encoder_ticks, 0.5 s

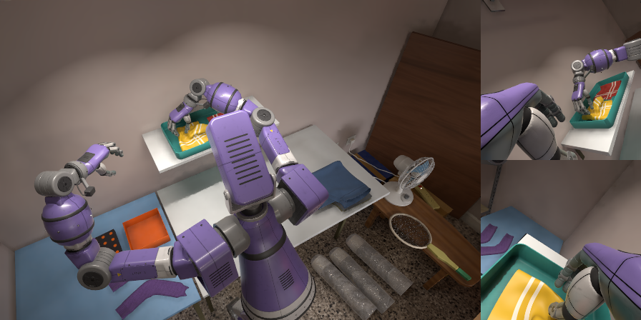R joints 122 21 -83 50 122 -78 -46, 595 -41 457, 2 7 -100, 21 98 7, 24, tips 15 28 125, 21 67 126, 4 67 125, -12 67 121. L joints 95 60 -15 94 111 -90 -13, 432 269 612, 29 -41 -86, -50 71 -50, 48, tips 15 -15 125, 21 -78 125, 4 -78 125, -13 -79 122. Torso joints 490. Base. Camera -351 315 1329, 55 -39 -74, -60 -80 -3
3437,2281,1099,2618,3440,1157,1526,24,15,28,125,21,67,126,4,67,125,-12,67,121,3130,2734,1877,3115,3308,1027,1900,48,15,-15,125,21,-78,125,4,-78,125,-13,-79,122,490,0,0,2048

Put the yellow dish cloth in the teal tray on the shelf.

3483,2323,1100,2628,3465,1134,1513,25,15,27,125,21,67,125,4,67,125,-12,67,121,3124,2735,1878,3116,3308,1029,1898,48,15,-15,125,21,-78,125,4,-78,126,-13,-79,122,491,0,0,2048
